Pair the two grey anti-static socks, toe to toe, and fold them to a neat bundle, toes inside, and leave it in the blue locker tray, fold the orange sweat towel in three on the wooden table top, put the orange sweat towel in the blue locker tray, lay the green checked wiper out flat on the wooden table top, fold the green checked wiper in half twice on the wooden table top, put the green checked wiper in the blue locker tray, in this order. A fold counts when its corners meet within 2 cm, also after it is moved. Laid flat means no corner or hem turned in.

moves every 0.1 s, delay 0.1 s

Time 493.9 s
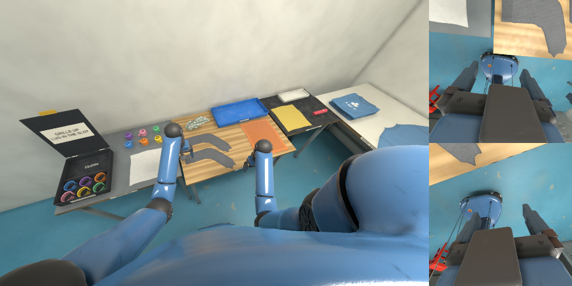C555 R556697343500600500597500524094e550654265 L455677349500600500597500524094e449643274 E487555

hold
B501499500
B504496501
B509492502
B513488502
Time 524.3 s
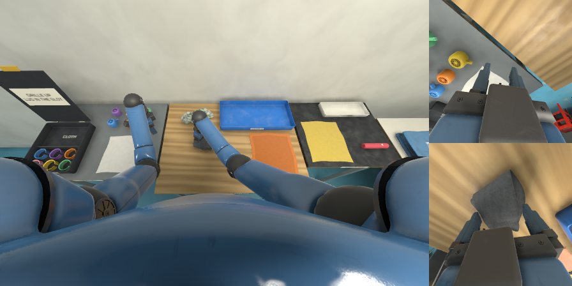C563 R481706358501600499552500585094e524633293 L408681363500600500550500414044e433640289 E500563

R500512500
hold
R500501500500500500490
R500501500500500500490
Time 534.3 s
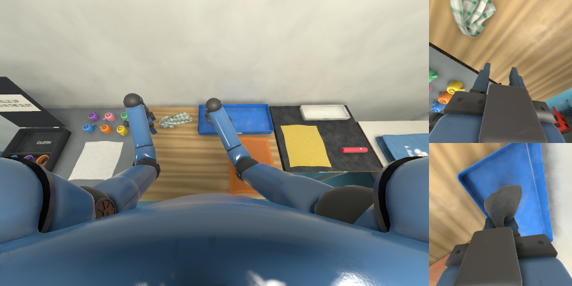C563 R498682382500594534525467591019e533638291 L409681363500600500550500414044e433640289 E500563

B502492499
B502493499
B502494500
B501495500
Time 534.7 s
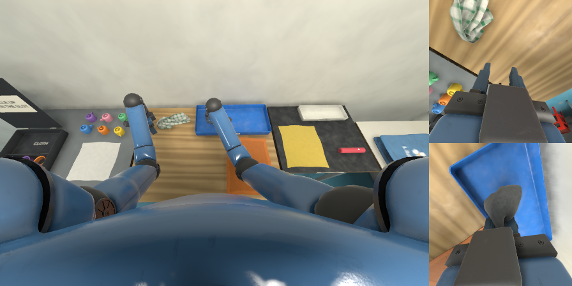C563 R498682382500594534525467591019e533638291 L408681363500600500550500414044e433640289 E500563

B501496500
hold
B500499500
B500498500
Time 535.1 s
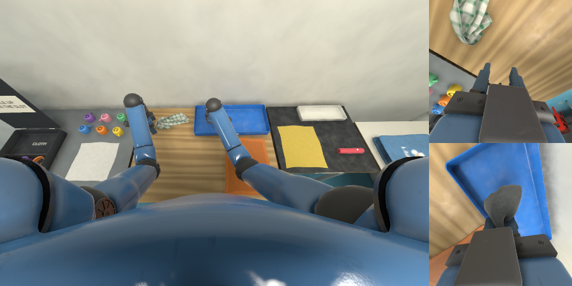C563 R498682382500594534525467591019e533638291 L408681363500600500550500414044e432640289 E500563

B501495500
B502493500
B502493500
B502494500
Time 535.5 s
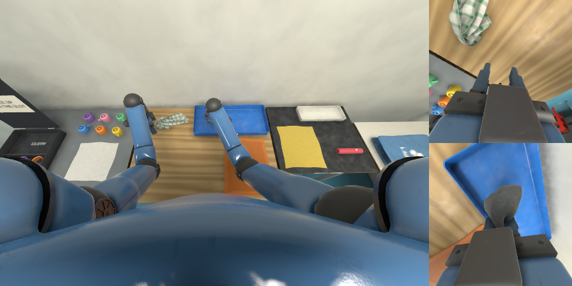C563 R498682382500594534525467591019e534638291 L409681363500600500550500414044e433640289 E500563

hold
hold
hold
B500500500
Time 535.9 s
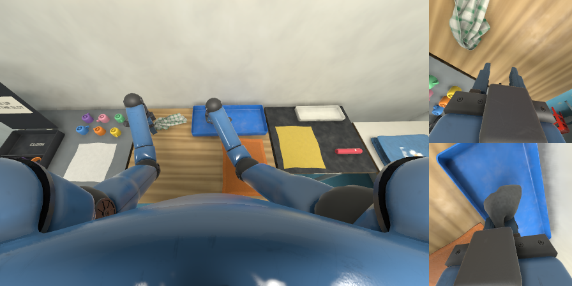C563 R498682382500594534525467591019e533638291 L408681363500600500550500414044e432640289 E500563

hold
hold
hold
hold
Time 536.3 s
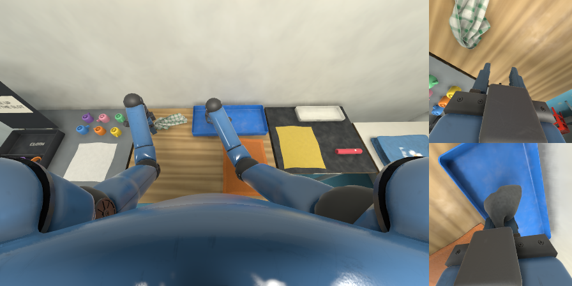C563 R498682382500594534525467591019e533638291 L408681363500600500550500414044e432640289 E500563

hold
R513499506501498499500
R529499513502496498500
R542499518503494498500
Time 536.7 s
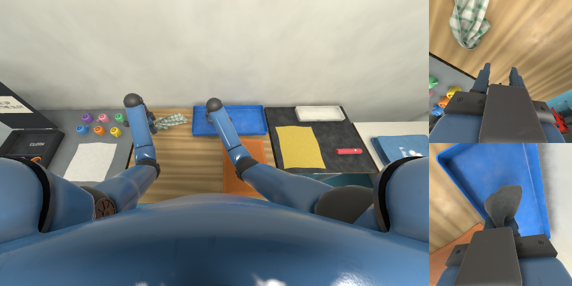C563 R503682384500594535523466591019e536638292 L409681363500600500550500414044e433640289 E500563

R549499521504493497500
R550499521504493497500
R550499521504493497500
R550499522504493496500
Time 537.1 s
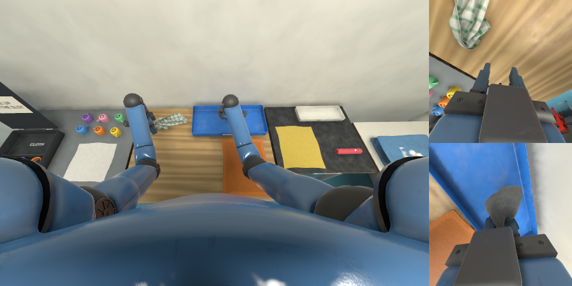C563 R520682392500592539514461591019e541638293 L408681363500600500550500414044e432640289 E500563

R549499522504494496500
R549501522504493497500
R547506522504493497500
R538518519501495497500
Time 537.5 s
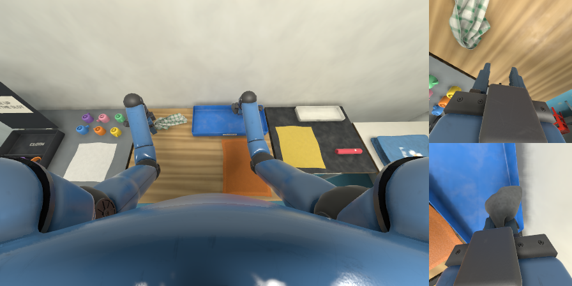C563 R545682404499589545502455589019e552636298 L409681363500600500550500414044e433640289 E500563

R525529516498497498500
R512538512496498499500
R503541508496499500500
R499536505496500500500
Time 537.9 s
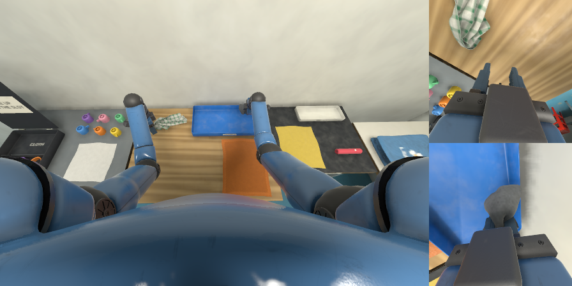C563 R555696410499591542497458591019e555628308 L408681363500600500550500414044e433640289 E500563

R499528504496500500535
R499514504
R499501504501500500500
R499495504502500499500
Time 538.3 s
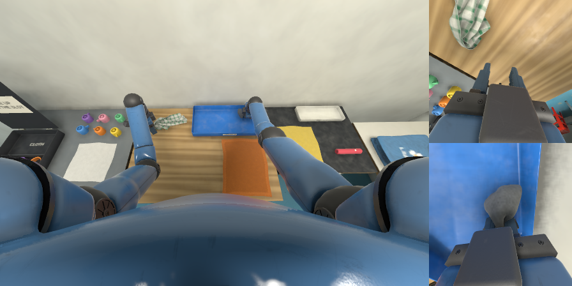C563 R555706412499592538498462592019e555620317 L408681363500600500550500414044e433640289 E500563

R500494505502500499500
R500496504502500500500
hold
hold
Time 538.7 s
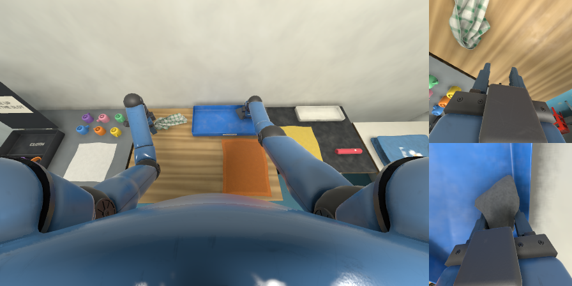C563 R555704414500591541498459591054e555620317 L409681363500600500550500414044e433640289 E500563

hold
hold
R500489495
R500479491501500500500
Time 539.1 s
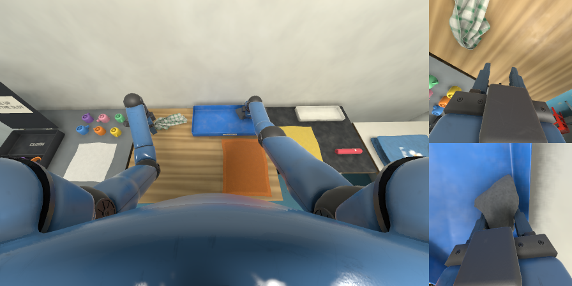C563 R555703414500591541498459591054e554622314 L408681363500600500550500414044e433640289 E500563

R501473486502500500500 L501500498
R501468480502499500500 L503500496
R500469474501499500476 L507501492500501500486
R497479463499500500500 L516504483501503500500
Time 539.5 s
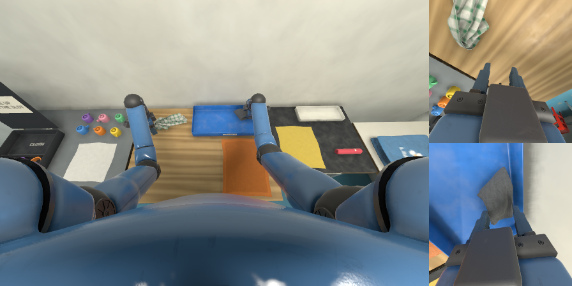C563 R555690405499590543497457590054e555635300 L410681362500600500550500413044e434641287 E500563

R493491453496500500500 L525507475501506500500
R491500448495500500500 L530508469501507500500
R491505447494500500500 L531508467501507500500
R491507447494500500500 L531509467501507500500
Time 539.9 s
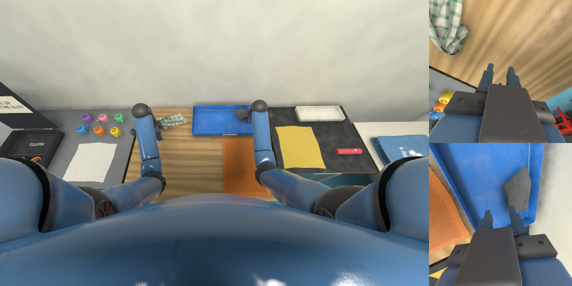C563 R552688384500593537497463593030e553645283 L422684349500600502541502409030e440647273 E500563

R490507448494500500500 L531509467500507500500
R490508448494500500500 L531509467500506500500
R490508448494500500500 L531509467501506500500
R491507448494500500500 L531509467501507500500
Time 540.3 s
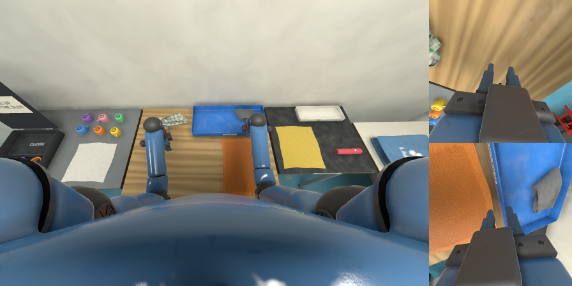C563 R548691361500595530497470595030e553650265 L436689335499600504532504405030e445651256 E500563

R491507447495500500500 L531508467501507500500
R491507447495500500500 L531508467501507500500
R490506448494500500500 L531509468501507500500
R490507448494500501500 L531509468500506500500
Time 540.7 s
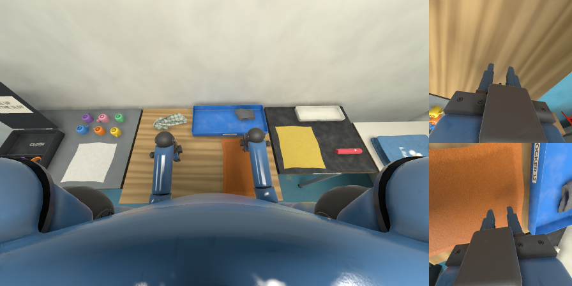C563 R544694338500597522497478597030e554652247 L450692320499600506521506403030e446651239 E500563

R491507448494499501500 L531509467500506500500
R491507449494500500500 L532509467501507500500
R490507449495500500500 L532509468501507499500
R491506450495500500500 L531509468501506499500
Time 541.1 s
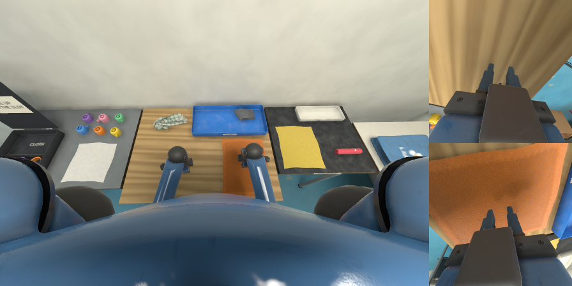C563 R540697315500599515497485599030e559650229 L465696306499600507512507401030e440649227 E500563

R492505453495500500500 L529508470501506500500
R493505462495500500500 L523507476500505500500
R495504473 L517505483500504499500
R497502486498500501500 L509502492
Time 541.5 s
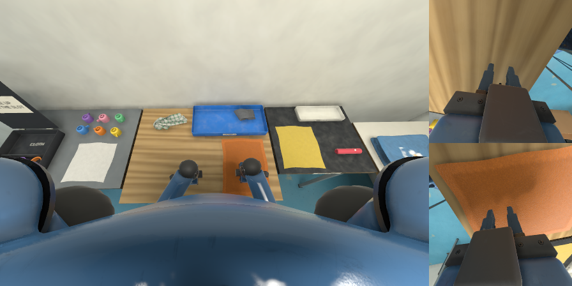C563 R537699298500600509497491600030e566646218 L475699295499600508504508400030e432647224 E500563

L503500498
hold
hold
hold
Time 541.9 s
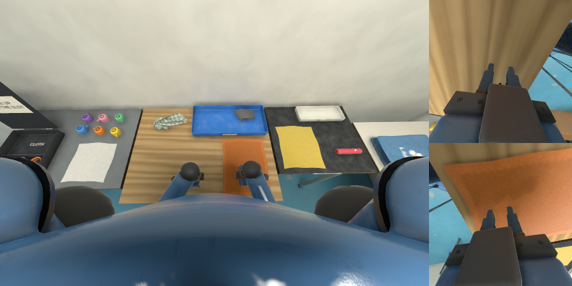C563 R537699297499600508497492600030e566646218 L476699295500600508503508400030e431647224 E500563

L500500500
hold
L501500501
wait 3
B499498500
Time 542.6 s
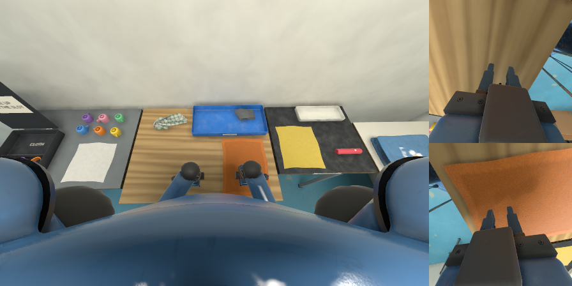C563 R537699297499600508497492600030e566646218 L476700295500600508503508400030e431647224 E500563

B495492500
B491483500
B487475501
B483469501
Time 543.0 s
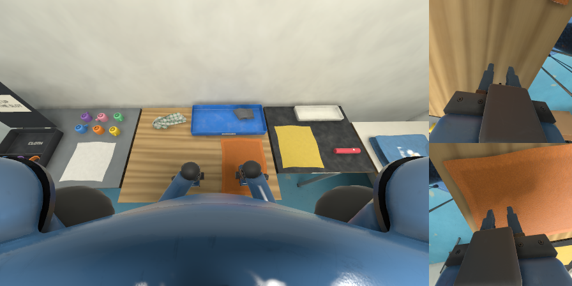C563 R538699296500600507497493600030e569646216 L477700294500600508504508400030e435647222 E500563

B480465501
B479462501
B479461501
B479462500
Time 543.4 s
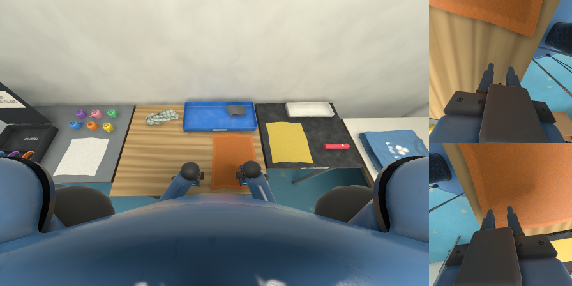C563 R537699297499600508497492600030e568646217 L476699295500600508503508400030e433648223 E500563

B481466500
B483470501
B487476501
B490483500
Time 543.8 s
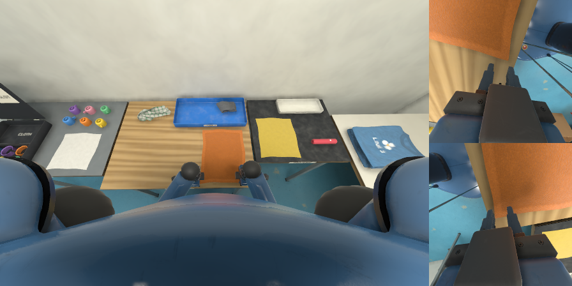C563 R536699297499600508497492600030e566646218 L475699295500600508503508400030e432648224 E500563

B495490500
hold
hold
hold
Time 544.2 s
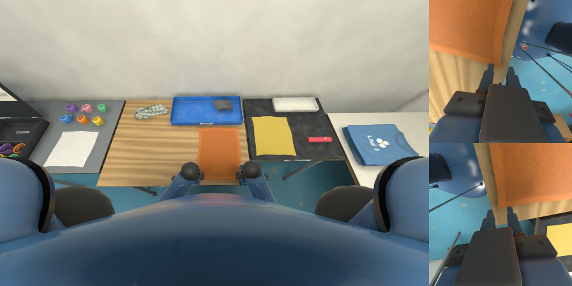C563 R536699297499600508497492600030e565646218 L476699295500600508503508400030e431648224 E500563

hold
hold
hold
hold
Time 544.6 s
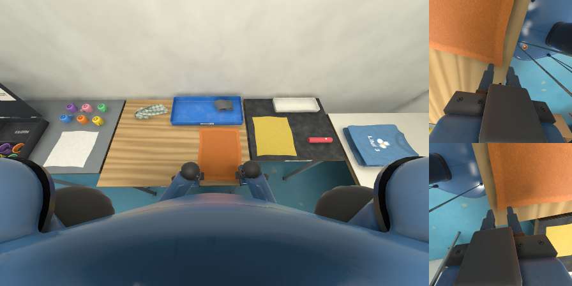C563 R537699297500600508497492600030e566646218 L476699295500600508503508400030e432648224 E500563

hold
hold
R502512503500501500500 L499512505500501500500
R504524505500502500500 L498524509500502500500
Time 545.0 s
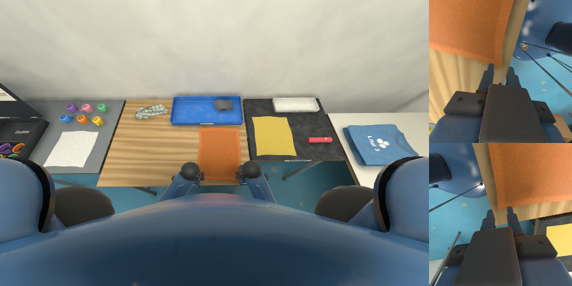C563 R537699297500600508497492600030e566646218 L476700295500600508503508400030e432647224 E500563

R503526504 L499526507
R502521503 L500521504
R501512501 L500512501
hold
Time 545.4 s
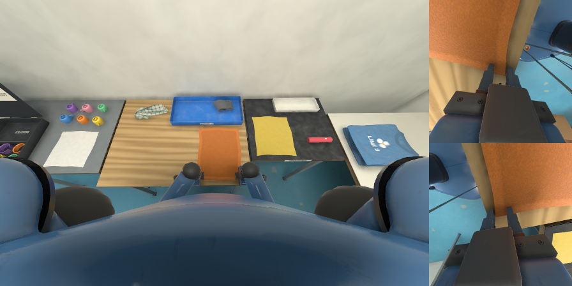C563 R538710299500600507499493600030e564646219 L475710298500600508502508400030e433648225 E500563

R500502499
R500502500500500500490 L499502500500500500490
R500502500500500500490 L499502500500500500490
R500502500499500500490 L499502500499500500490
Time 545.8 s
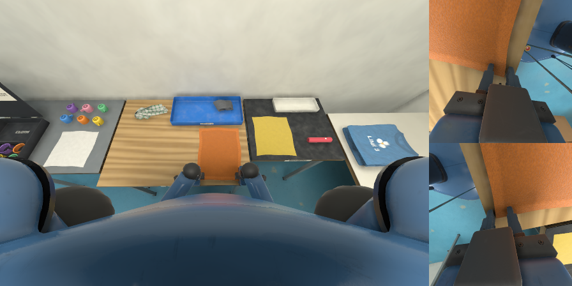C563 R538710299500600508499492600028e564646219 L475710298500600509502509400030e433648225 E500563

R500502499499500500490 L499502500499500500490
R500502499499500500490 L500502499500500500490
R500502499499500500490 L500502499500500501490
R501502499500500500494 L499502499499500501490
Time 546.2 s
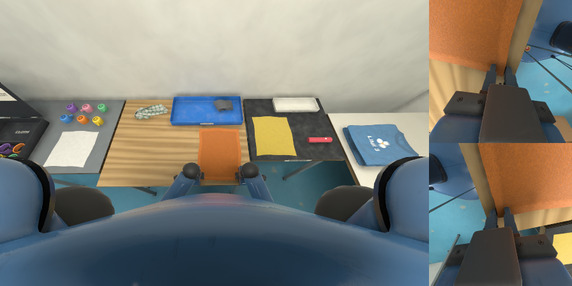C563 R538710299499600508499492600012e564646219 L475710298500600509502509400021e433648225 E500563

R501502499500500500494 L499502499499500500500
R500502498499500500494 L500502500500500500493
L500503500500500500493
R501502499 L500503500500500500493
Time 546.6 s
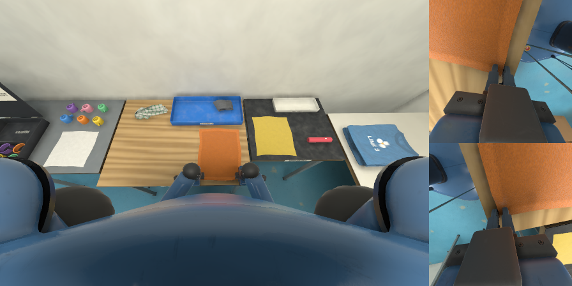C563 R538710299499600508499492600006e564646219 L475710298500600509502509400013e433648225 E500563

L499502500
L499502500499500500495
hold
L500504500
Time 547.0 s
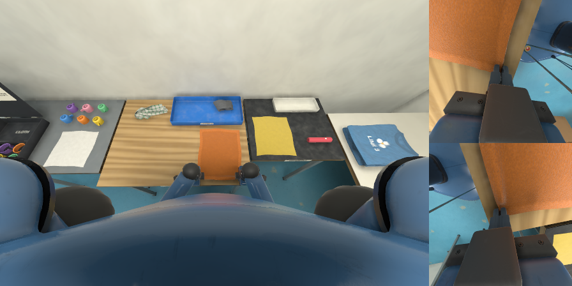C563 R538710299499600508499492600004e564646219 L475710298501600508502508400006e434648225 E500563

hold
hold
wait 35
R501490506497500499500 L500492506498500501500
R502477513495500499500 L501478513495500501500
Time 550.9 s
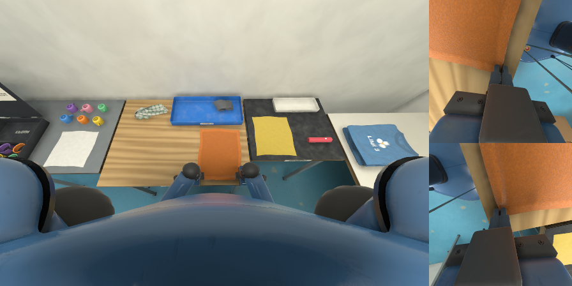C563 R538708300499600507499493600003e563647221 L475708299500600507502507400003e434648227 E500563

R502468524495500500500 L502469522495500500500
R502465532 L502465530497501500500
R502468540500501500500 L501469537
R502476545501502499500 L501476542501501500500
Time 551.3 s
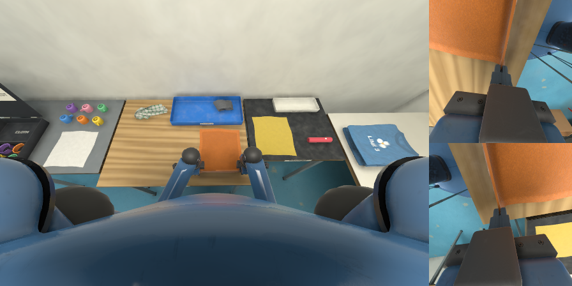C563 R539694313499600503499497600003e557651235 L476694311500600502501502400003e443651238 E500563

R502491548498501499500 L501490544498501500500
R501505548494500500500 L502504544492501501500
R501516545489500500500 L502515542488500501500
R502521540486500500500 L501522538487500500500
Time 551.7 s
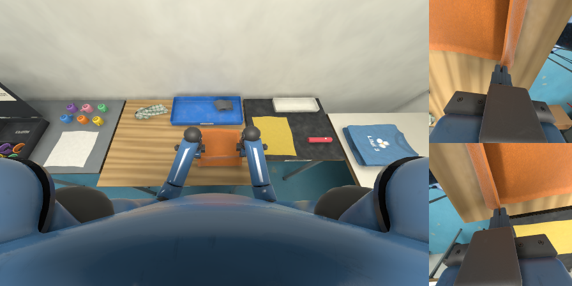C563 R539695334500600494500506600003e552651260 L476695330500600492500492400003e451650261 E500563

R501520531487500500500 L501521529488500500500
R500516520489500500500 L501516519491500500500
R500509509494500500500 L500508508495500500500
hold
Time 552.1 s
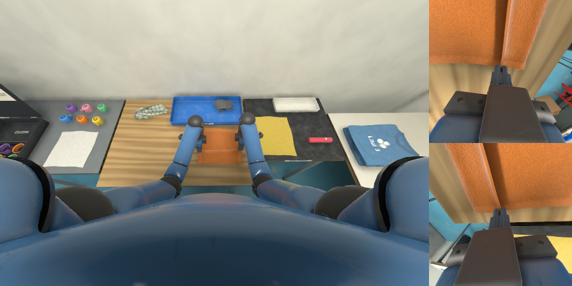C563 R539702343500597477500523597003e550646277 L477702339500597478500478403003e455646275 E500563

hold
L500500499
hold
hold
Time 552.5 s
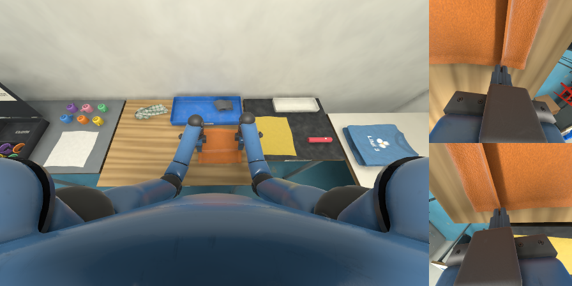C563 R539702344500597478500522597003e550646278 L477702340500598478500478402003e455646276 E500563

R500500501
L500501500
R500500500
hold
